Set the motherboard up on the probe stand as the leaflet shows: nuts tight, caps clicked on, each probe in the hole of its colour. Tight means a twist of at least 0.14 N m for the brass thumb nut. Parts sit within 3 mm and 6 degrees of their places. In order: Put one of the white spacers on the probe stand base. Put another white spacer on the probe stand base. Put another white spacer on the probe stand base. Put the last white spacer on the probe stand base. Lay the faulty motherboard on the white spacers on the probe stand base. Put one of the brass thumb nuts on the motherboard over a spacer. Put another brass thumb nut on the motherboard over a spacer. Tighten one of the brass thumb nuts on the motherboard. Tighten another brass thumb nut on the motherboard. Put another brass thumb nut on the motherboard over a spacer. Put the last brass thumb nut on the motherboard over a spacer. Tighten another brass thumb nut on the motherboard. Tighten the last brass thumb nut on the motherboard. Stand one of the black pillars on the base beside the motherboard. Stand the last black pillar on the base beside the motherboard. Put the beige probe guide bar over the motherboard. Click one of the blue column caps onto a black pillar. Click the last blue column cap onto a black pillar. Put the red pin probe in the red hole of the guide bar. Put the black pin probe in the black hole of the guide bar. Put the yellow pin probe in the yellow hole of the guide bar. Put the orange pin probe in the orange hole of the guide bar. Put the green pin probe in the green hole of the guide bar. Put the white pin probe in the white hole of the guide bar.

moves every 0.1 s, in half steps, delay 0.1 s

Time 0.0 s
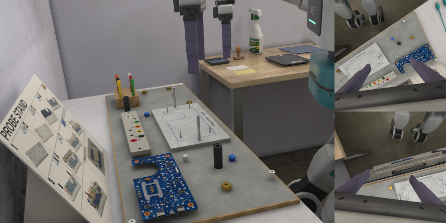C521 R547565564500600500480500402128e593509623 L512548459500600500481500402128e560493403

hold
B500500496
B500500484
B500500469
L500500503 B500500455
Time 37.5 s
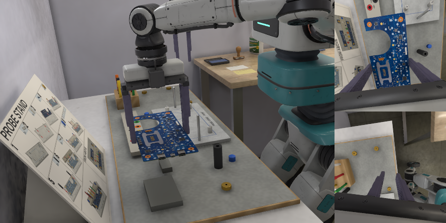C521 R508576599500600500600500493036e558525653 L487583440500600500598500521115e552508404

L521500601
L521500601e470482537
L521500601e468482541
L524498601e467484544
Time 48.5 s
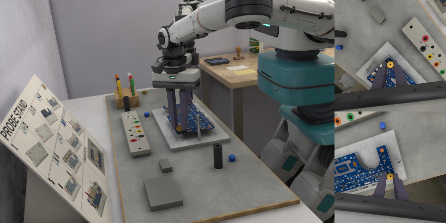C521 R509600544500600500523500597021e518528619 L498600484500600500408500540020e535511423

hold
hold
R500502500500540500500 L500502500500548500500
R500502500500580500500e500498500 L500502500500596500500
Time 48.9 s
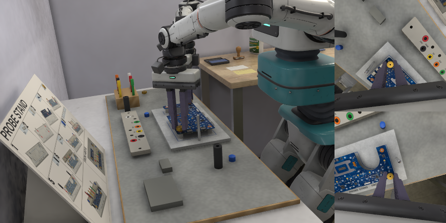C521 R509600544500600500535500594021e518528619 L498600484500600500415500552020e535512422

R500502500500594500500 L500502500500612500500
R500502500500594500500 L500502500500612500500
R500502500500594500500e500498500 L500502500500612500500e502510496
R500502500500594500500 L500502500500614500500
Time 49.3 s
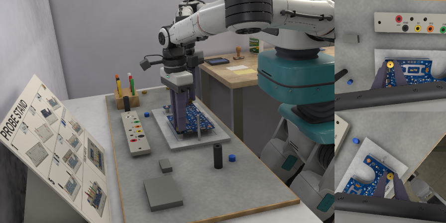C521 R509600545500600500587500548021e518528619 L498600484499600500483500599020e535514421

R500502500500594500500 L500502500499614498500
R500502500500594500500 L500502500499614498500
R500502500500596500500e500496500 L500502500500614500500
R500502500500596500500 L500502500500614500500
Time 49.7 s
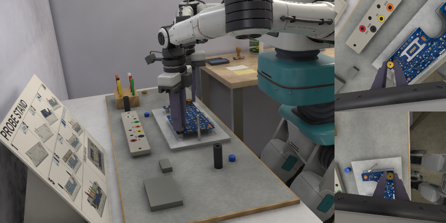C521 R509600545500600500598500479021e518528619 L498600484500600500564500577020e535517421

R500502500500594500500 L500502500500614500500e498506501
R500502500500594500500 L500502500500614500500
R500502500500594500500 L500502500500614500500
R500502500500594500500 L500502500500612500500
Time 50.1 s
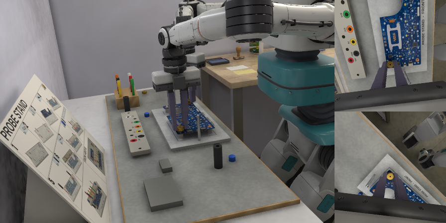C521 R509601544500600500560500420021e518528619 L498600484500600500600500501020e535518420

R500502500500594500500e499496498 L500502500500612500500e498506501
R500502500500596500500 L500500500500614500500
R500502500500596500500 L500500500500614500500
R500502500500594500500 L500500500500614500500
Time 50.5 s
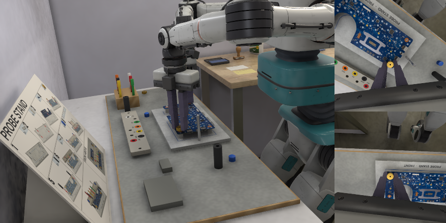C521 R509601544500600500493500400021e518528619 L498600484500600500567500425020e535520420

R500502500500594500500e500498500 L500500500500614500500e500502500
R500502500500594500500 L500500500500614500500
R500502500500594500500 L500500500500612500500
R500502500500594500500 L500500500500612500500
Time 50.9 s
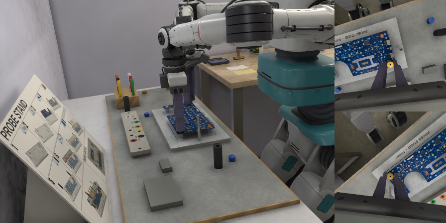C521 R509601544500600500429500429021e518528619 L498600484500600500487500401020e535521420

R500502500500594500500e500496500 L500500500500614500500e498504501
R500502500500588500500 L500500500500606500500
R500502500500556500500 L500500500500566500500
hold
